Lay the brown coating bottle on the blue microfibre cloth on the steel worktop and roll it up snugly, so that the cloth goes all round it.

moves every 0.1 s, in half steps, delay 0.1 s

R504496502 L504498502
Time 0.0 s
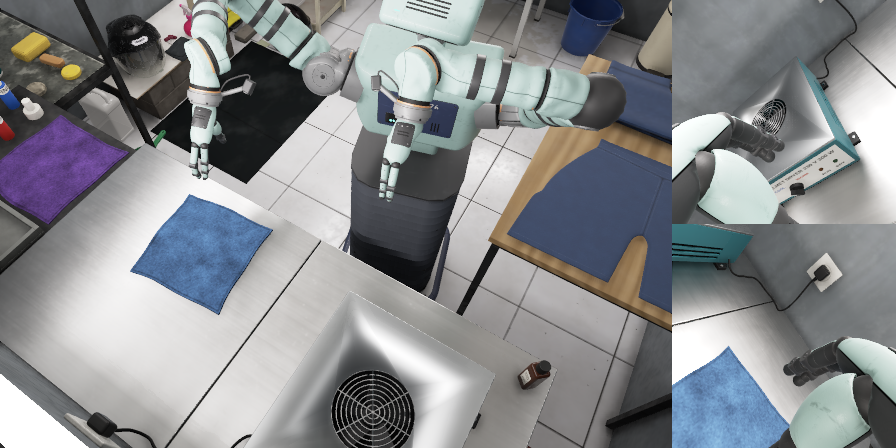C558 R436697412500600500469500405081t513490603i518589604m503590605e441657508 L526682387500600500531500595081t513510603i518411604m503411605e608644395

B504498497
B516493489
L498498498 B530486479
B540480471
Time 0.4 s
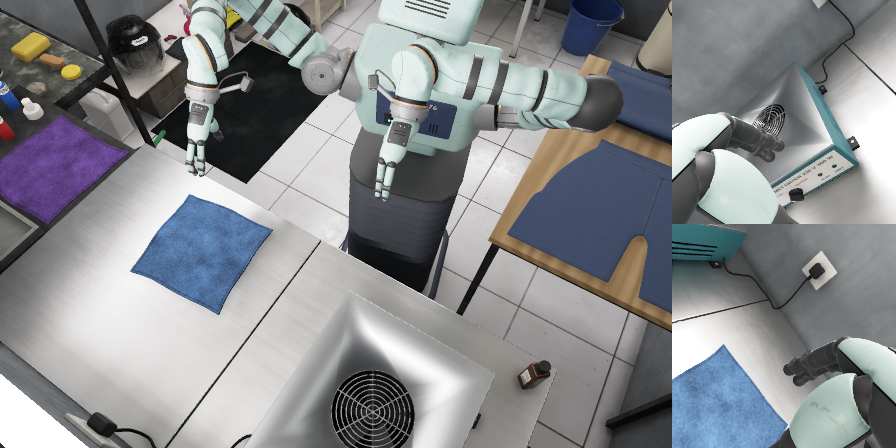C558 R434695413499600499467499406081t513490603i518589604m503590605e439657507 L523681386499600499533501594081t513510603i518411604m503411605e604644391

B545477468
B544478469
B537481474
B525488482
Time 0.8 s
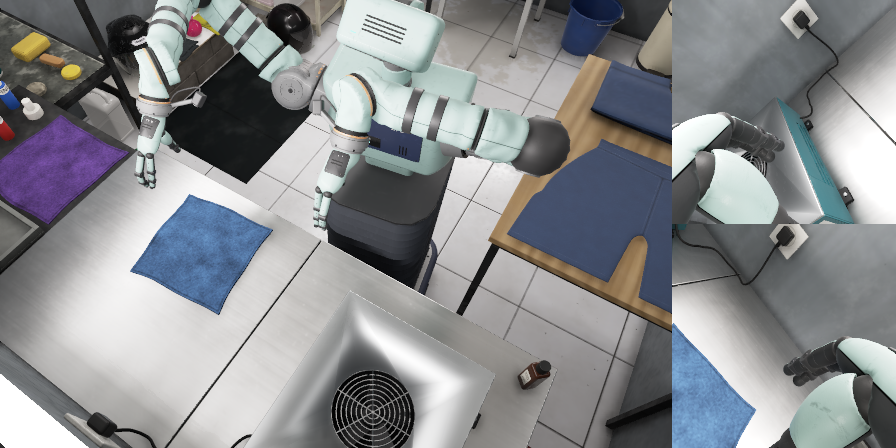C558 R409698407501600501458501409081t513490603i518589604m503590605e426657504 L495683371501600501542499591081t513510603i518411604m503411605e580645373

B511495492
hold
hold
hold
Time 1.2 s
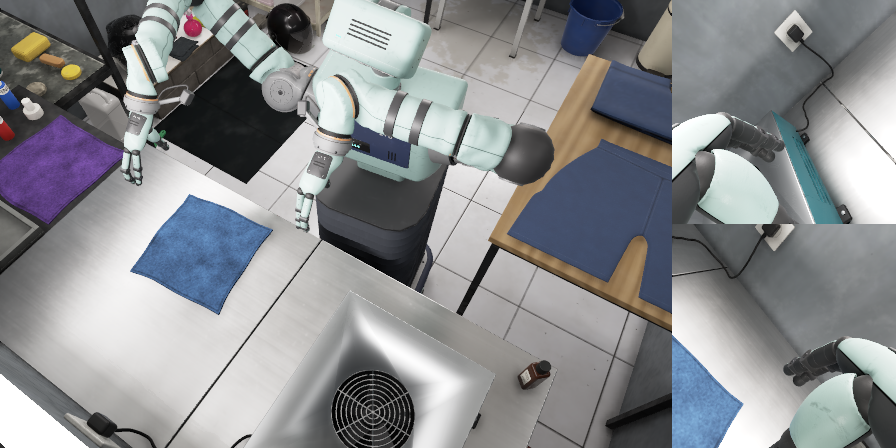C558 R405697408500600500456500410081t513490603i518589604m503590605e423657504 L491682371500600500544500590081t513510603i518411604m503411605e573644368

hold
hold
hold
hold
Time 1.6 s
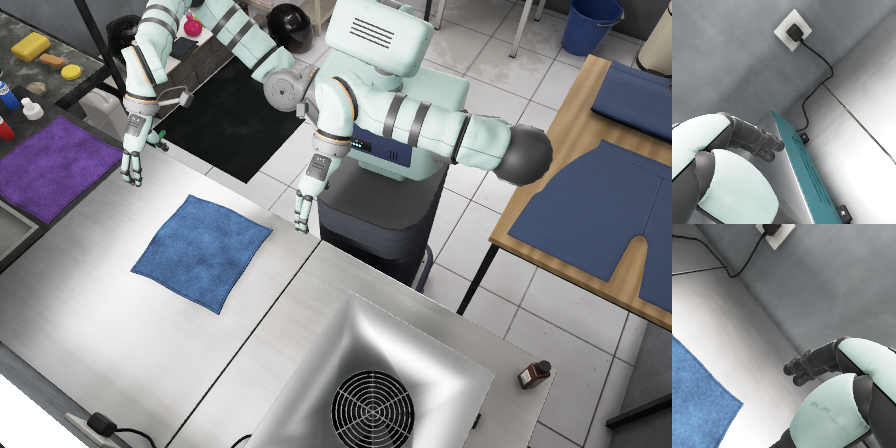C558 R404697408500600500456501410081t513490603i518589604m503590605e422657503 L490682370500600500544499590081t513510603i518411604m503411605e572644367

hold
hold
L507494495500504504500t500498501i500502501m500503500
L507492487499508508500t500492501i500508501m500508500
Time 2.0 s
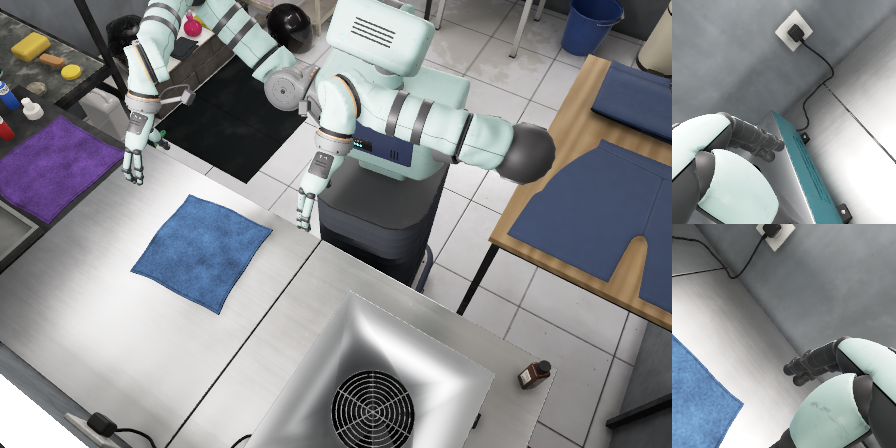C558 R406696409500600500456500410081t513490603i518589604m503590605e422657503 L491682371500600500544500590081t513510603i518411604m503411605e572644367

L516488479497514516500t500489501i500511501m500512500
L525482472496518522500t500488500i500512500m500512500
L531478469496520526500t500495500i500502500m500501500
L531478467496522526500t500483500i500509500m500505500
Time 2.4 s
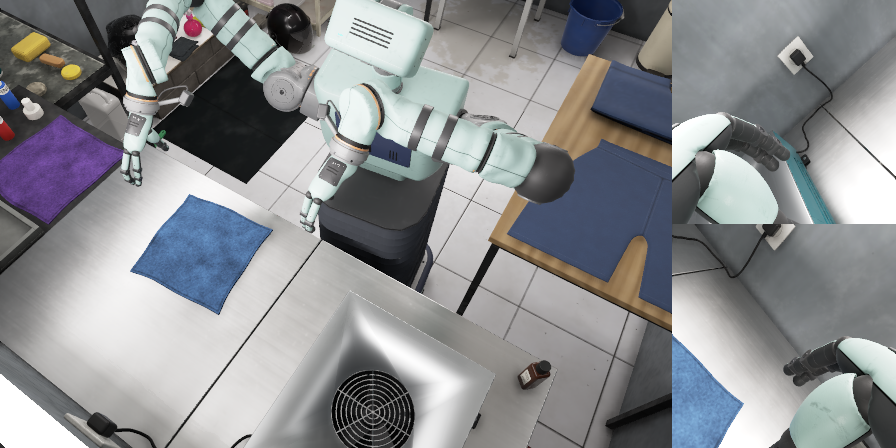C558 R405697408500600500456500410081t513490603i518589604m503590605e422657503 L494679365487599499554509584061t513498605i518424605m503423605e581650362

L531480467496522526500t500497500i500501500m500501500
L533482467496522528500t500488500i500507500m500505500
L535484465496522528500t500505500i500499500m500502500
L539484465498522528500
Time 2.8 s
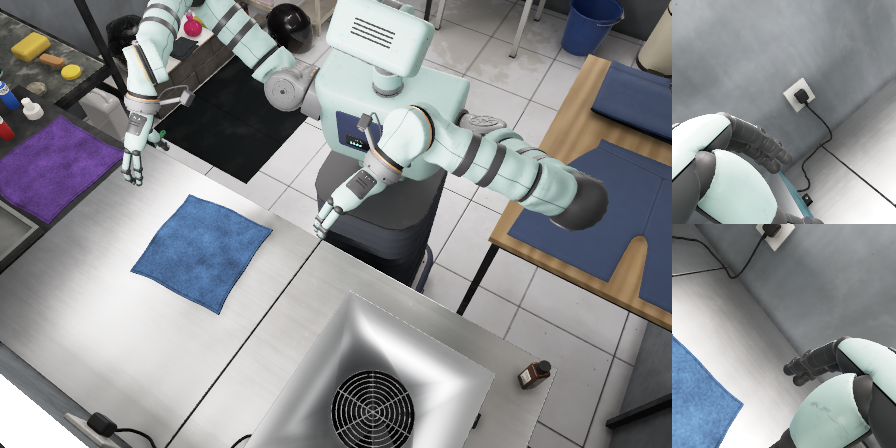C558 R405697408500600500456500410081t513490603i518589604m503590605e422657503 L500675358466594499564524573048t513488605i518429606m503426605e596661357

L545486466498520528500
L549488466498520528500
L553492465499520530500
L560496463499518530500
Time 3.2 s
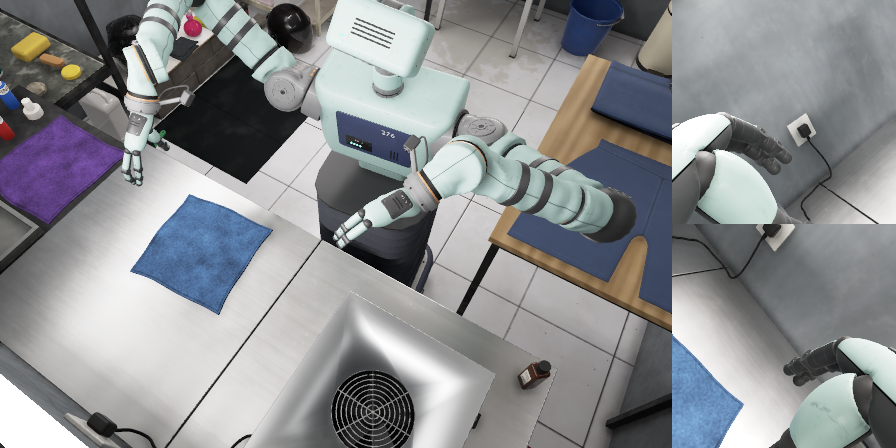C558 R405697408500600500456500410081t513490603i518589604m503590605e422657503 L509672350447585504568539562055t513494605i518427606m504426605e614673358

L569500464499516530500
L577506465501514530500
L577512469504508524500
L573516472506504519500
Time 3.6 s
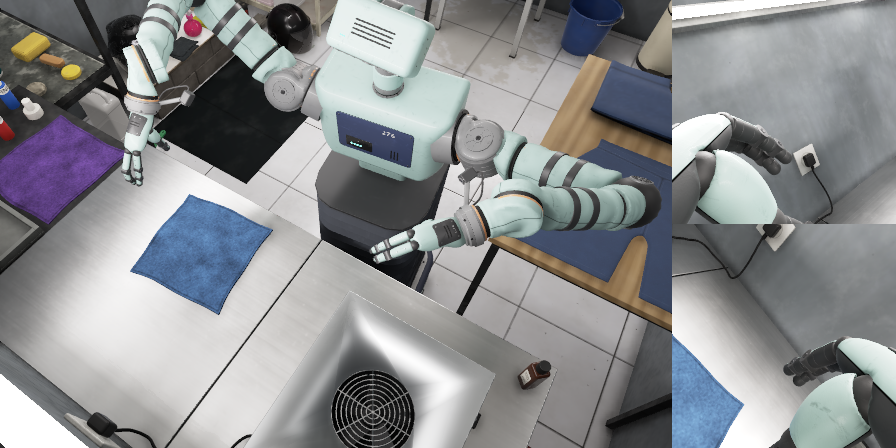C558 R406697408500600500456500410081t513490603i518589604m503590605e422657503 L524673342430571511564554555055t513494605i518427606m504426605e632681370

L560518477507504515500
L537514485503502508500e519494534
L525510492502500504500e511516511
L522508496504498504500e512530503
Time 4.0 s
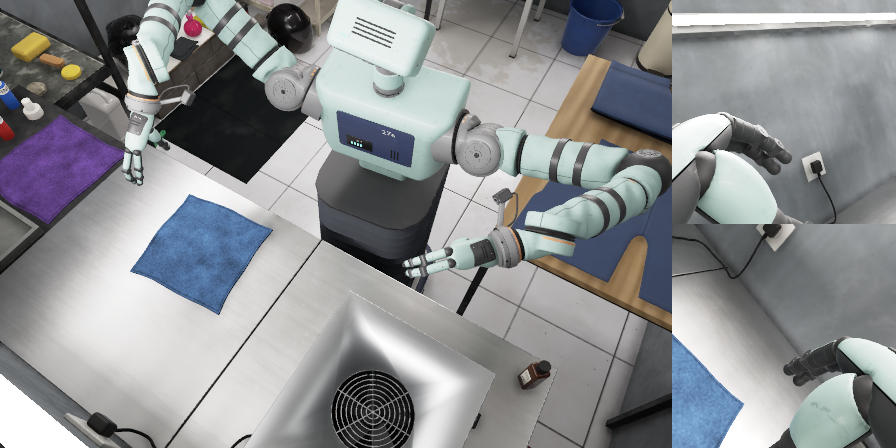C558 R406697408500600500456500410081t513490603i518589604m503590605e422657503 L535676337424564514559558556055t513494605i518427606m504426605e641678382

L522506496e514538499
L522506498502498502500e510540495
L522506498504500502500e509540495
L520506498504500502500
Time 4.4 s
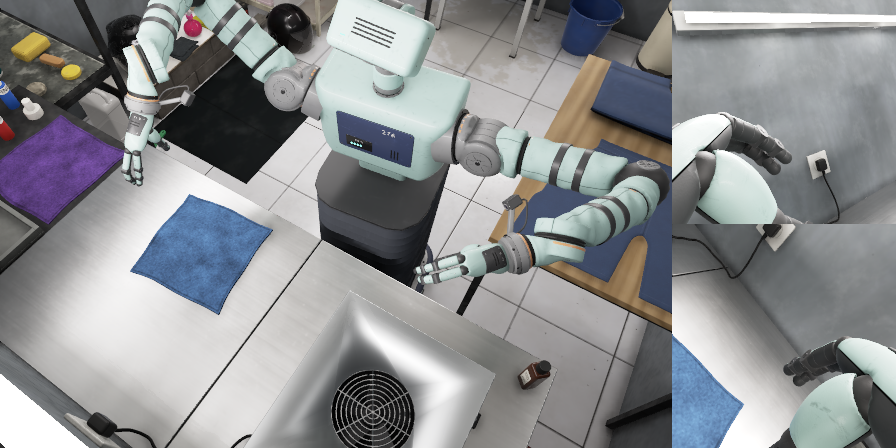C558 R406697408500600500456500410081t513490603i518589604m503590605e422657503 L539678336422561515557558558055t513494605i518427606m504426605e643686382

L520506498502498502500
L520504498502498502500
L529510495504498502500e508544501
L555526487510492503500e513576507
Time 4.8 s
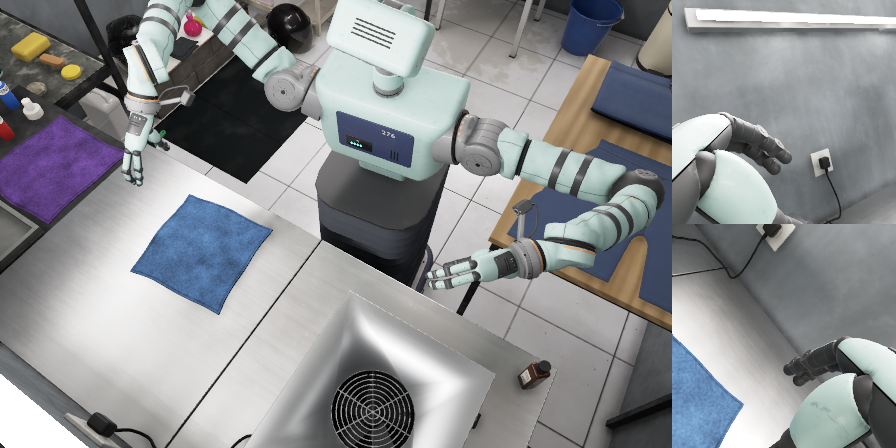C558 R405697408500600500456500410081t513490603i518589604m503590605e422657503 L544680335421559515555558560055t513494605i518427606m504426605e645693382

L582540479514488503500e520584526
L592548476516484501500
L590550478518482500500
L586554480518480496500
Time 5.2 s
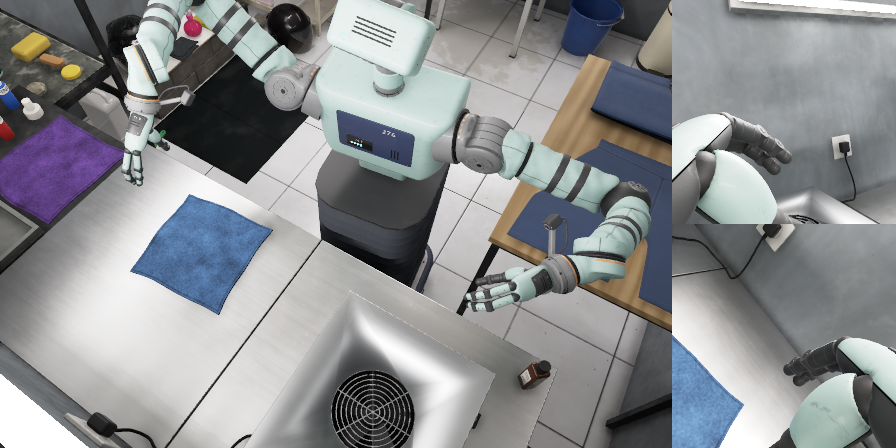C558 R406697408500600500456500410081t513490603i518589604m503590605e422657503 L558687330419557513548553569055t513494605i518427606m504426605e649709388

L582554477521478494500
L580554477521478492500
L580556477521476490500
L578556477523476488500
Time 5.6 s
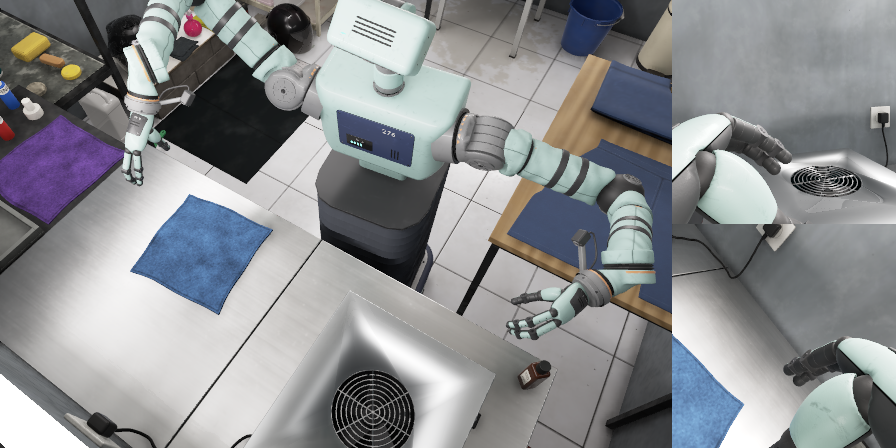C558 R406697408500600500456500410081t513490603i518589604m503590605e422657503 L579702324419558508536538585055t513494605i518427606m504426605e653716398

L576556477523476488500
L572554476521476488500
L570554476521474488500
L564550478521476488500e509474517
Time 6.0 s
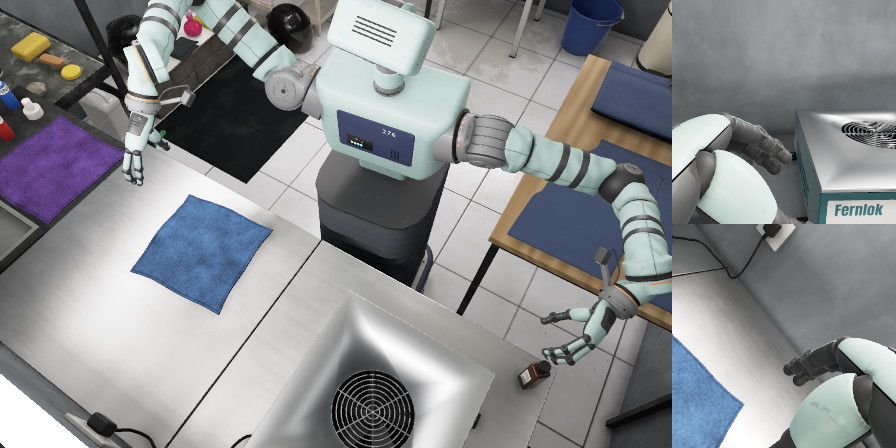C558 R406697408500600500456500410081t513490603i518589604m503590605e422657503 L594713319422563505523522595055t513494605i518427606m504426605e655716405

L558546479519478490500
L552542481517480489500
L544534484515482491500
L531524489511486493500
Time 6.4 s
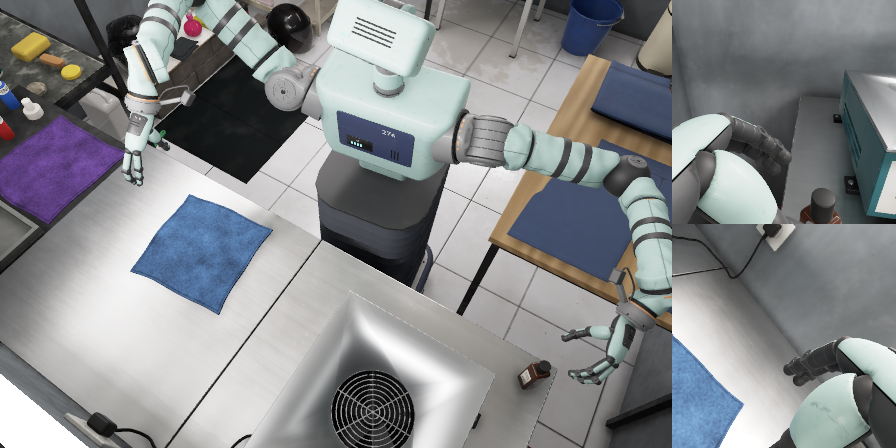C558 R406697408500600500456500410081t513490603i518589604m503590605e422657503 L609726313427569502506504600055t513494605i518427606m504426605e656711407

L520514496507492495500
L508504499
hold
hold
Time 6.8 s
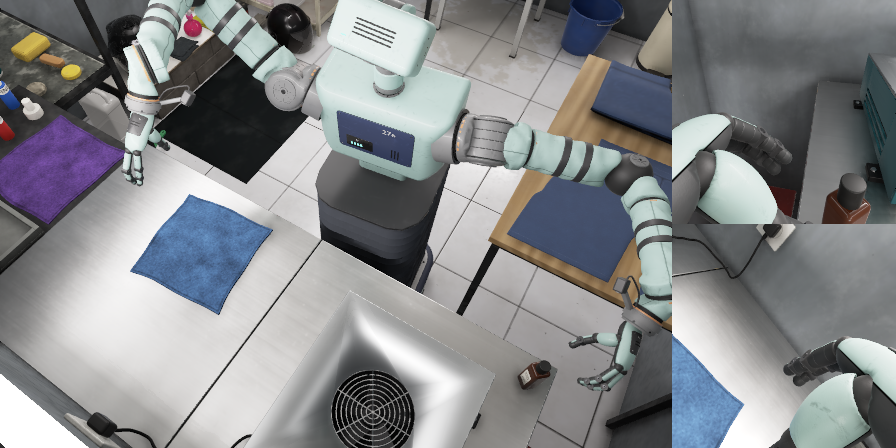C558 R406697408500600500456500410081t513490603i518589604m503590605e422657503 L613729312429571501501500600055t513494605i518427606m504426605e657709406

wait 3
L500494504
L498492504
L498494504
hold
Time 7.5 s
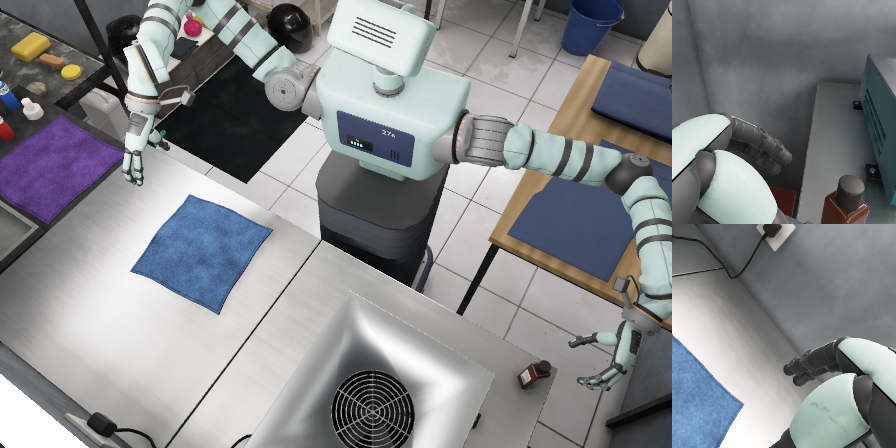C558 R406697408500600500456500410081t513490603i518589604m503590605e422657503 L612728312429571501501500600055t513494605i518427606m504426605e657709406

hold
L494506503500498500500t500498500i500502500m500503500
L488516503500494500500t500497500m500502500
L476534502500490500500t501487499i500508499m500505499
L468548503500488500500t500498500i500503500m500504500
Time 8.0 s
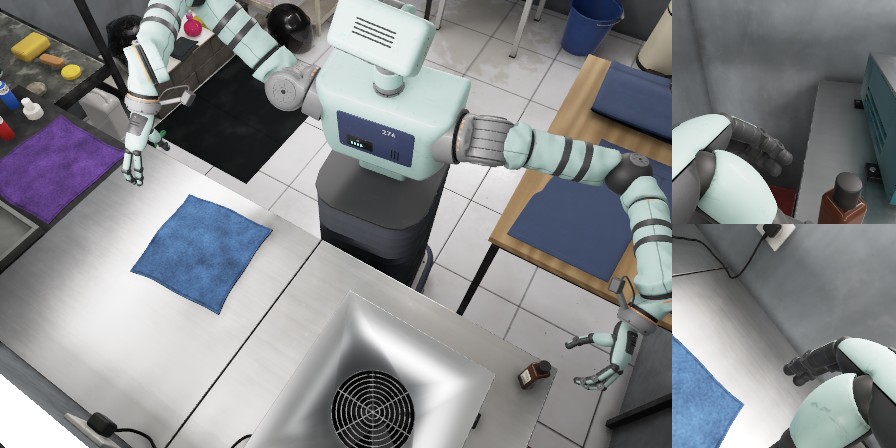C558 R406697408500600500456500410081t513490603i518589604m503590605e422657503 L611730312429571500499500600052t513493605i518428606m504428605e657709407

L464550503500488500500t500499500i500502500m500502500
L464546501500490500500m500502500
L470536501i500501500m500501500
L476526502498498500500
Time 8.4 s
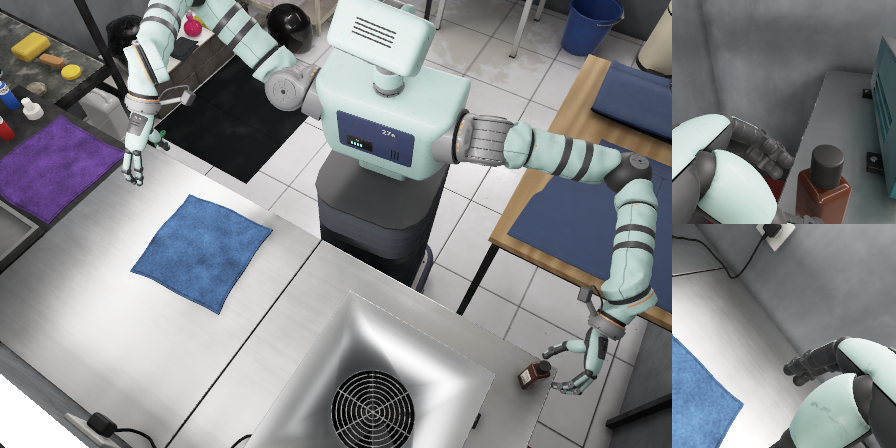C558 R406697408500600500456500410081t513490603i518589604m503590605e422657503 L603742312430571494491500600044t513489605i518432605m504432605e657709407

L484516501
L492506501e499492492
L496500502
hold
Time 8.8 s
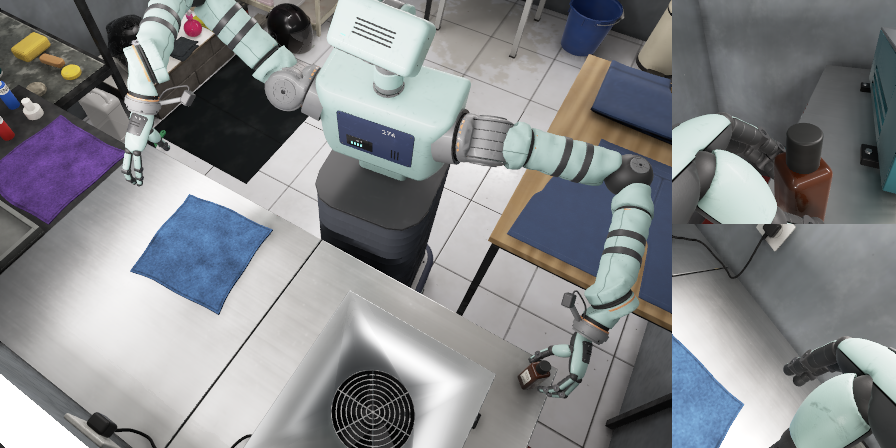C558 R406697408500600500456500410081t513490603i518589604m503590605e422657503 L600746311430571493490500599044t513489605i518433605m504433605e656709406

hold
Lt500498500i500503500m500503500
Lt500492500i500509500m500508500
Lt500489500i500512500m500512500
Li500505500m500508500
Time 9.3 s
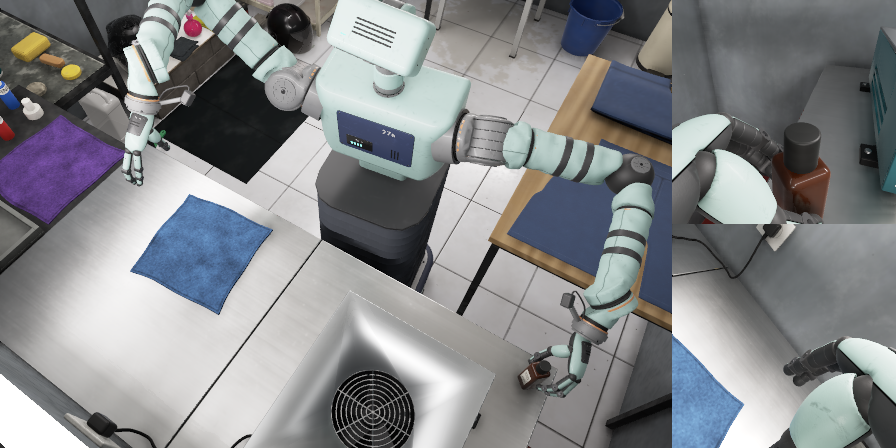C558 R406697408500600500456500410081t513490603i518589604m503590605e422657503 L599746311430571493490500599034t513485605i518438606m504438605e656708405

Lt500493498i500504498m500500499
Lt501480494i500512496m500503498
Lt503469488i499520493m500508496
Lt503470488i499521493m500510497
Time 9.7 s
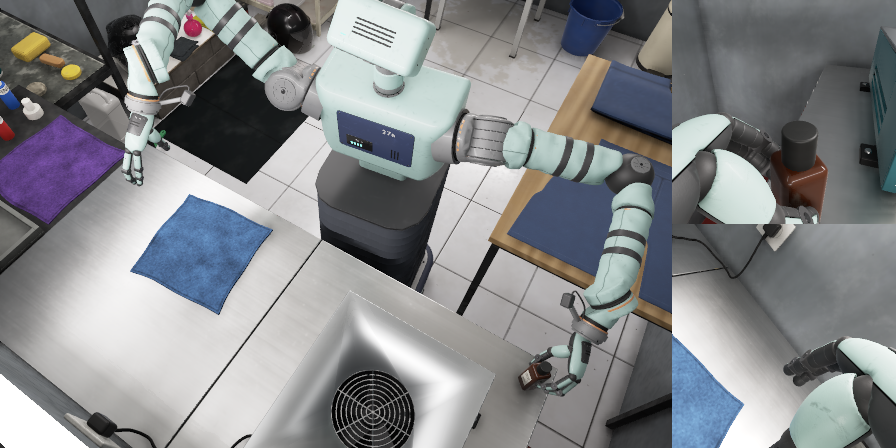C558 R406697408500600500456500410081t513490603i518589604m503590605e422657503 L599746311430571493490500599027t513480604i518441605m504440605e656708405

Lt504468487i499524492m500513496
Lt504469487
hold
Li499522492m501511496
Lt504470488i499521492
Lt503472490i499520494m501510497
L500490502t503473491i499519494m500509497
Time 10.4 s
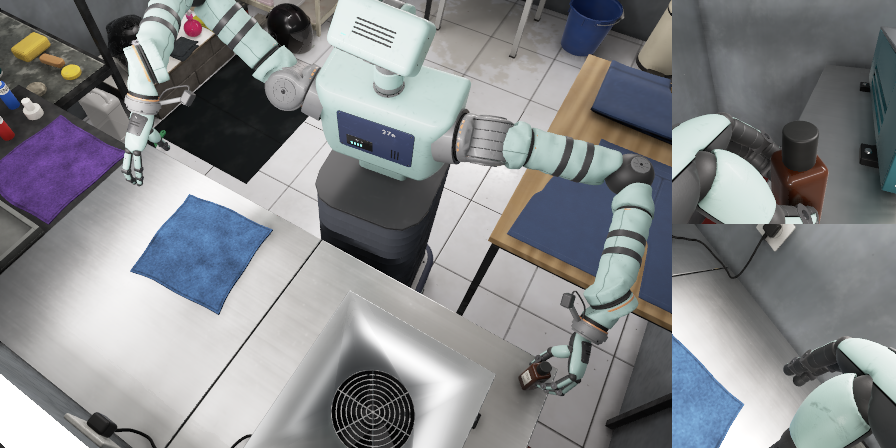C558 R406697408500600500456500410081t513490603i518589604m503590605e422657503 L599746311430571493490500599026t513480604i518442605m504441605e656708405

L500482504t503474491
L495468510498504500500t503475491i499518494
L491456515498510502500t503476492
L484448525494520501500i499517494
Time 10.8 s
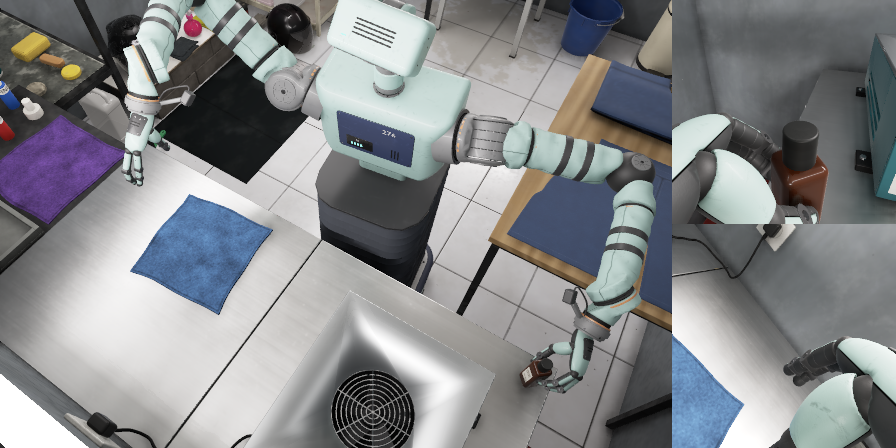C558 R406697408500600500456500410081t513490603i518589604m503590605e422657503 L599743312430571493491501600026t513480604i518442605m503441605e657708406

L475446534492528501500
L466446541490532501500
L462446547488534503500
L458450548488534503500t503474491i500518494
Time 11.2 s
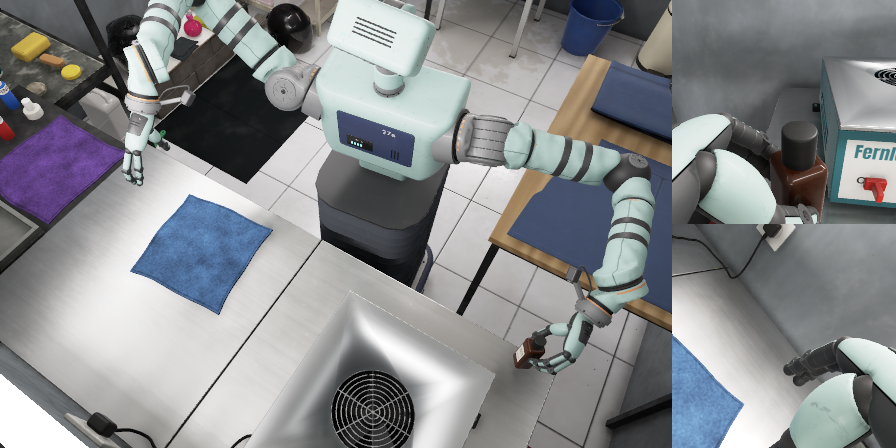C558 R406697408500600500456500410081t513490603i518589604m503590605e422657503 L593731320429570504513508599026t513480604i517442605m503442605e657711408

L451452550488534501500
L449452550486534501500
L445454551486534503500
L441456553486534503500
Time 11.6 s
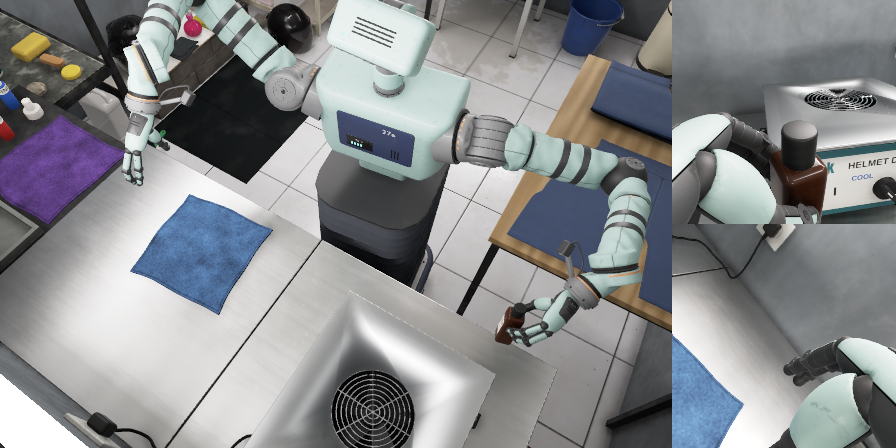C558 R406697408500600500456500410081t513490603i518589604m503590605e422657503 L582721331431571514537517591026t513480604i517442605m503442605e656714407

L437458555486534501500
L433460556484534501500
L429462556484532503500e494488473
L427466556482532502500
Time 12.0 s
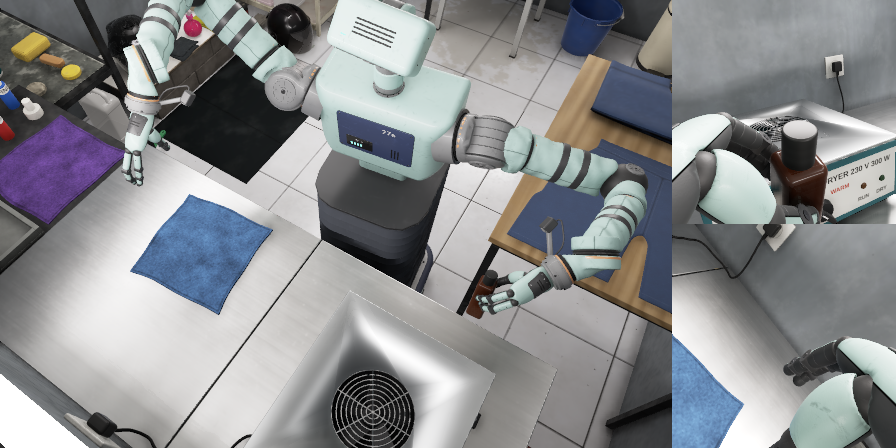C558 R406697408500600500456500410081t513490603i518589604m503590605e422657503 L568713342435573523558528577026t513480604i517442605m503442605e655714403

L423468557482532502500
L421470557482532502500
L419472557482532500500
L414476559480530500500
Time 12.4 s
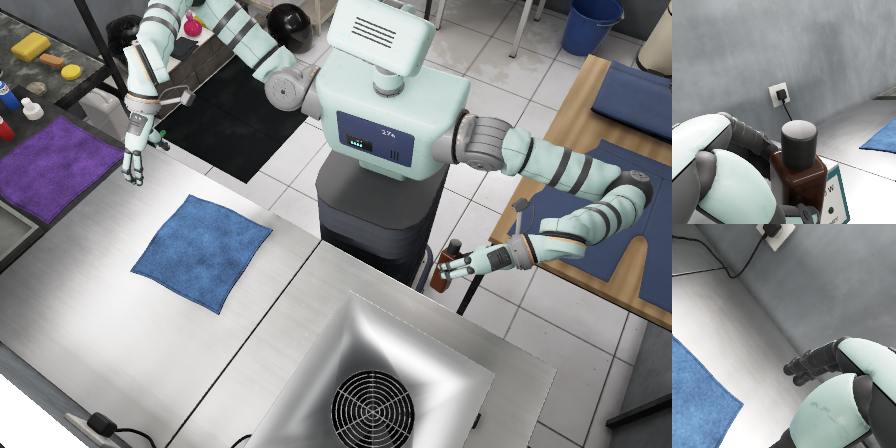C558 R406697408500600500456500410081t513490603i518589604m503590605e422657503 L554708353440575527572536559026t513480604i517442605m503442605e652709394

L417478557480528502500
L438484541486520503500t501474491
L464490525492512503500e482452482
L476494518494508501500e489460491
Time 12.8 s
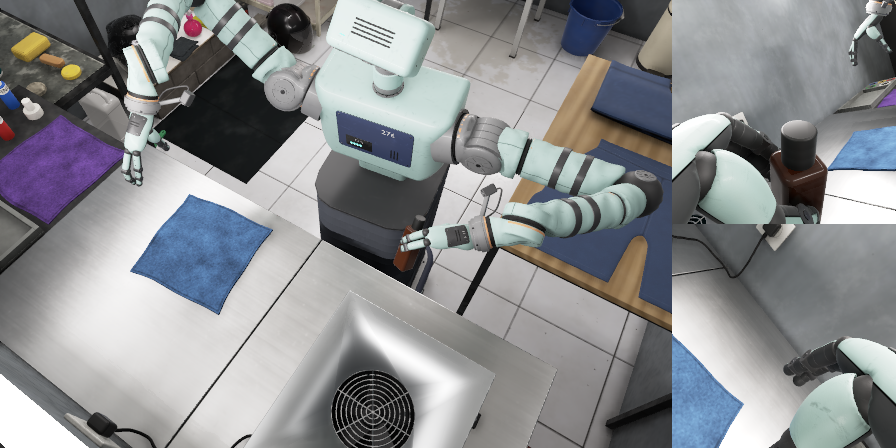C558 R405697408500600500456500410081t513490603i518589604m503590605e422657503 L536704364446579528582543537026t513480604i517442605m503442605e647696384

L478494518494508501500
L476494518494508501500
L474496518494508501500e481456490
L474494516494508501500
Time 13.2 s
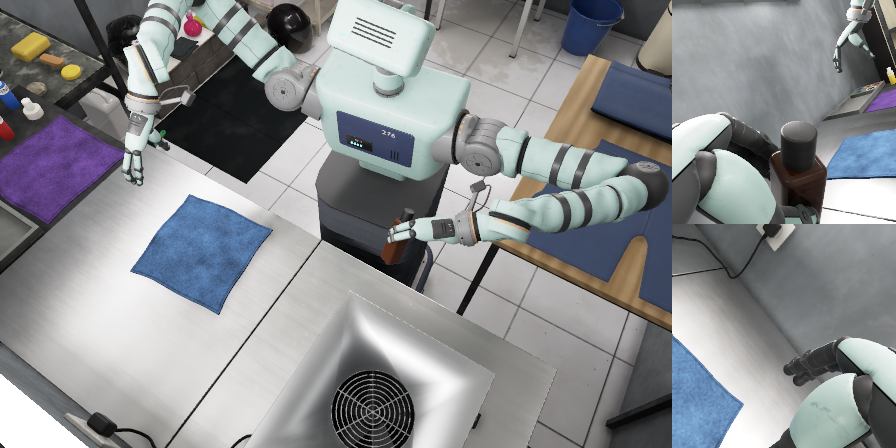C558 R406697408500600500456500410081t513490603i518589604m503590605e422657503 L531703368447580528584545530026t513480604i517442605m503442605e644687382

L468492519492510501500
L455492528488514501500e460548428
L443492533486516501500e444556413
L430494538482518502500e424538411
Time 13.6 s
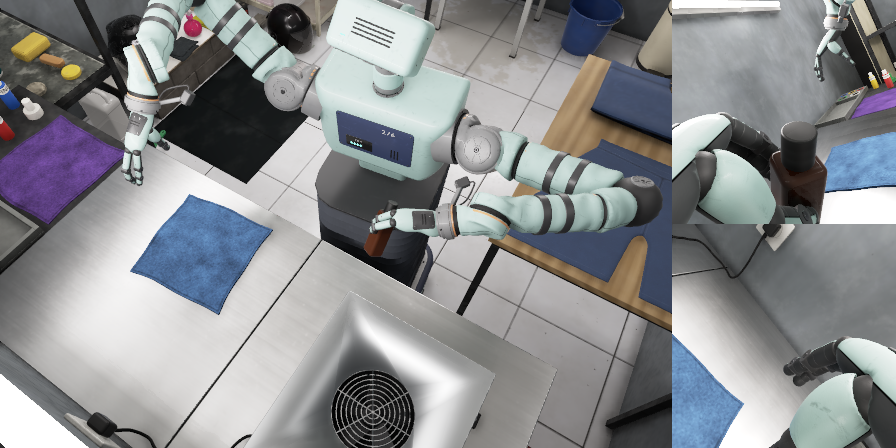C558 R406697408500600500456500410081t513490603i518589604m503590605e422657503 L522703372449582527586548518026t512480604i517442605m503442605e638687374

L416496547478524502500
L405498552474526504500
L403500550474524504500
L405504548474524504500
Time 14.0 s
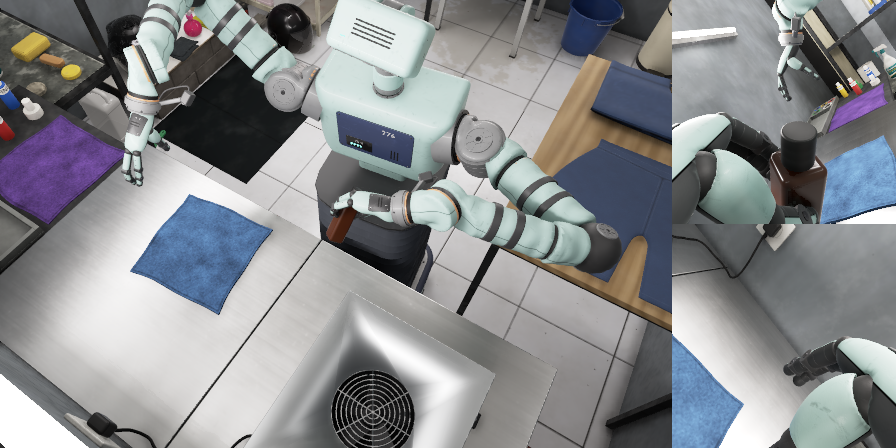C558 R405697408500600500456500410081t513490603i518589604m503590605e422657503 L503703382452585521586550494026t512480604i517442605m503442605e616694354

L408508544473524506500
L408512540473524506500
L410518536473524506500
L411522532473522506500
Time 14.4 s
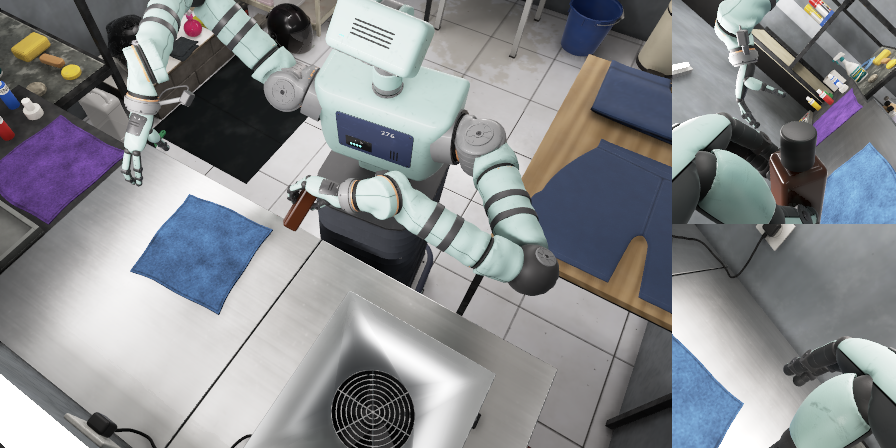C558 R405697408500600500456500410081t513490603i518589604m503590605e422657503 L482707391454588513582548469026t512480604i517442605m503442605e587696344

L413524528473522508500
L415526525471522507500
L418532521471522507500
L422536517473520508500
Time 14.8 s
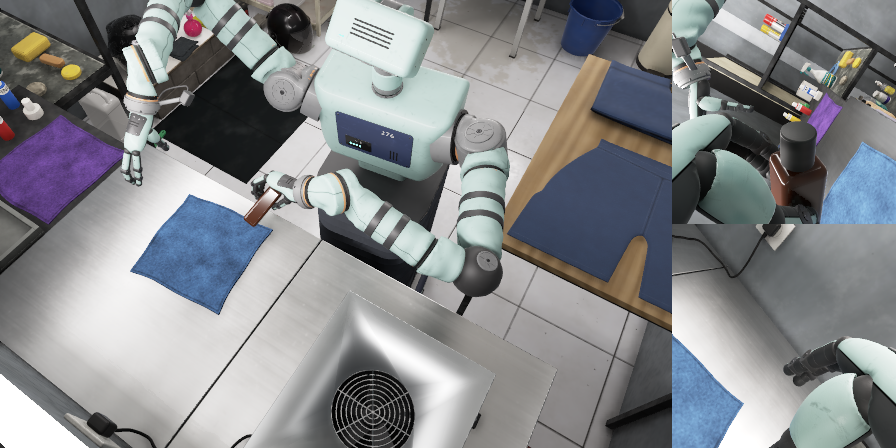C558 R405697408500600500456500410081t513490603i518589604m503590605e423657503 L462714396452588502573542445026t513480604i517442605m503442605e564699345

L425538511473520508500
L427542508471520509500
L431548504471520509500
L436550498473520510500
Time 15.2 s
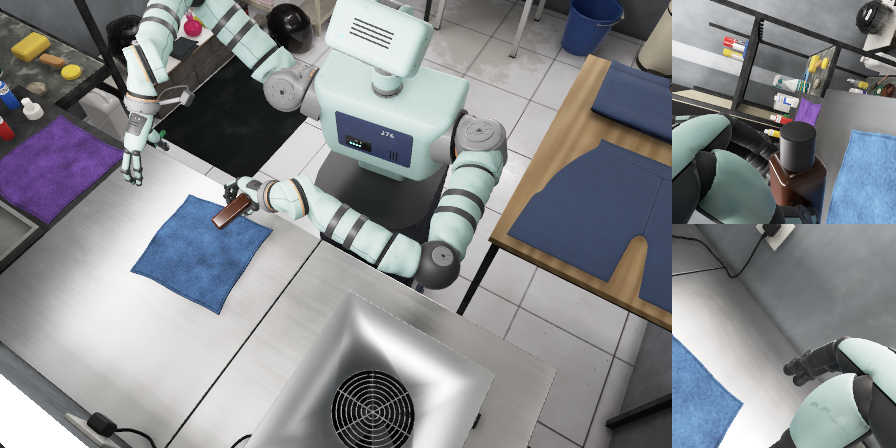C558 R405697408500600500456500410081t513490603i518589604m503590605e423657503 L446722399448585493562533429026t513480604i517442605m503442605e547703351

L438554492473520510500
L443558487473520510500e455532534
L449560483473520510500
L458556480473516508500
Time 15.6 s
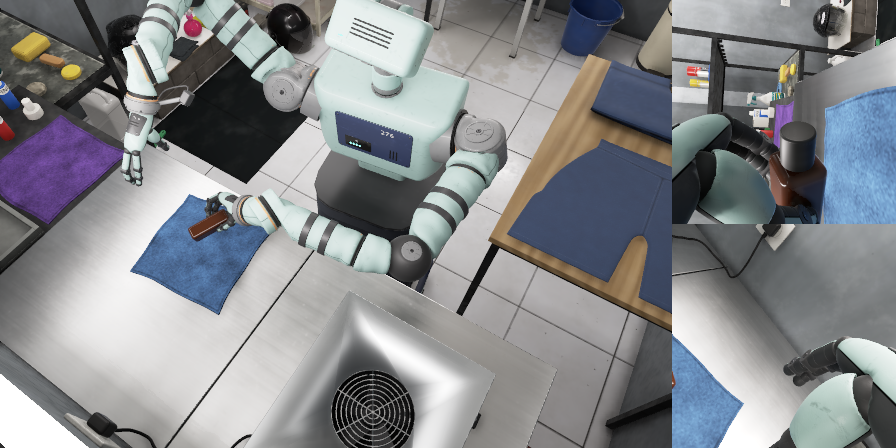C558 R405697408500600500456500410081t513490603i518589604m503590605e423657503 L430737397440579484546517413026t513480604i517442605m503442605e535710358

L466550479477514506500
L474542480483512507500
L482534482485510507500
L489526487490506505500
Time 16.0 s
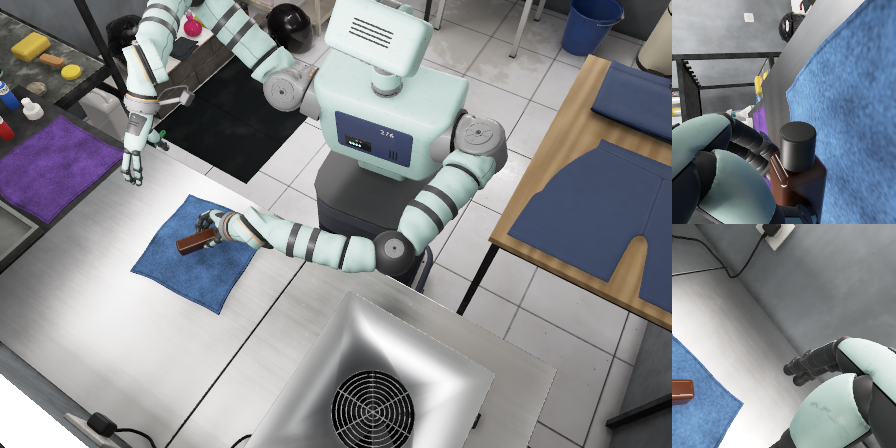C558 R405697408500600500456500410081t513490603i518589604m503590605e423657503 L422748393435573479535504407026t513480604i517442605m503442605e529717365

L495514491494504503500
L500506496496502502500
hold
hold
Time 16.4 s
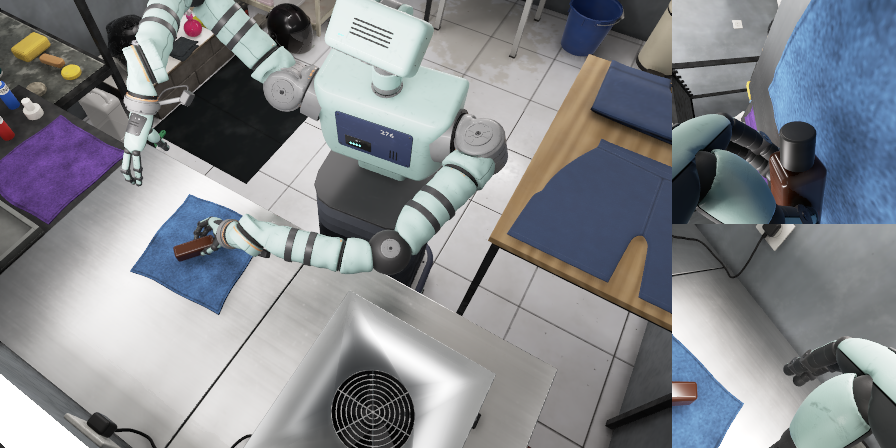C558 R405697408500600500456500410081t513490603i518589604m503590605e423657503 L421752391433571477532500405026t513480604i517442605m503442605e528720367

hold
hold
hold
L506496501
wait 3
